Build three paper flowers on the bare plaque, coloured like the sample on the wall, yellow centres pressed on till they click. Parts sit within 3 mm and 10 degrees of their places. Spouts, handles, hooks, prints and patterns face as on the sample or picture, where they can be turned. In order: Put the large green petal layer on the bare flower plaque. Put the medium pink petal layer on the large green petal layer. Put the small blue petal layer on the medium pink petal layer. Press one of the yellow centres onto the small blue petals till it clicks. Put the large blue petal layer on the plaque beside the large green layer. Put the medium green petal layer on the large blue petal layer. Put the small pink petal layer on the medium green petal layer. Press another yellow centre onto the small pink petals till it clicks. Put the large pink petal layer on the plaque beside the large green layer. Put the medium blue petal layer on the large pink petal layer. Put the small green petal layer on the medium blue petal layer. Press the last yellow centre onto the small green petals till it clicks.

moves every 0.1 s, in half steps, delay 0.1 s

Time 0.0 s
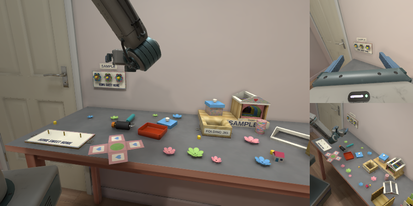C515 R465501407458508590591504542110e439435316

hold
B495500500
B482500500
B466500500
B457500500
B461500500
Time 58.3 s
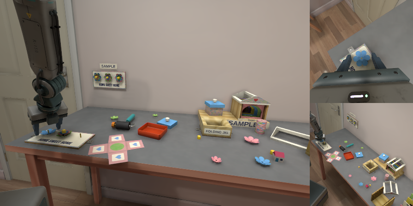C515 R391570389460585534565500576063e434443329

R500488500
R500482500
R501472502
R504458505500502500500
R516450513500510500500
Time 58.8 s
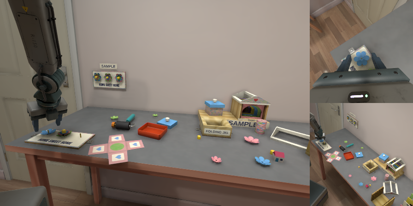C515 R392564389460585535565500576063e430439323

R533450527497520499500
R548458543497528499500
R557468552497532499500
R563478556497536499494
R563486558497536499500
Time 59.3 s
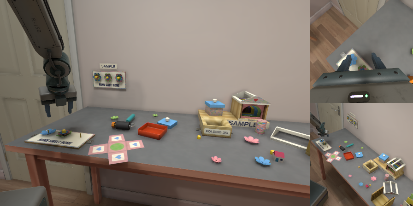C515 R404554400470586542581500558061e423436318

R563492558499536498500
R566496559499536498500
R567498561497536499500
R569500562497536499500
R570502564497536499500
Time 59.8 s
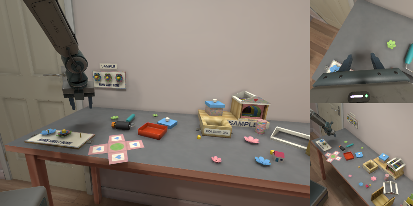C515 R421553415485587547595500530057e421439325

R572504563497536499500
R573512565497536499500
R574518567499536498500
R568530563500532500500
R560540555498528501500
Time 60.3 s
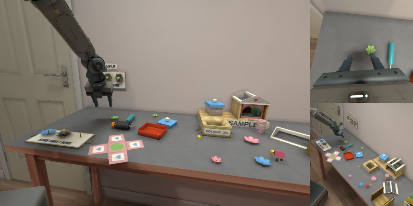C515 R439557432500588548600500500057e416448340

R545546540498522501500
R525546524499512498500
R511536511502506499500
R506526504
R502516499
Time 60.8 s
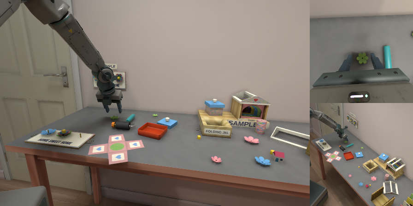C515 R446567438505588547599500488057e418456349

R497510499
R498504501
hold
hold
hold
R501506497
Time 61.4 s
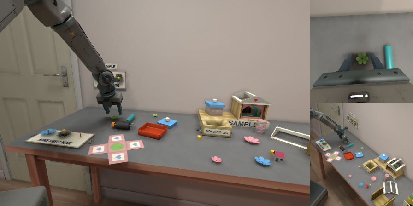C515 R446568438505588547599500489057e418457350

R501512497499502498500
R502516499
R500516500
R502514499
R500512500
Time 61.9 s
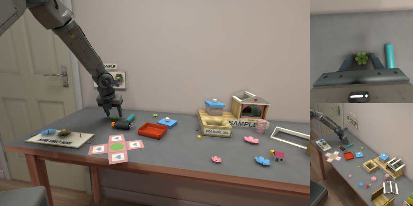C515 R446572438506588547599499488057e419458351

R498508501
R500506500
hold
hold
hold
R500498500500500500487
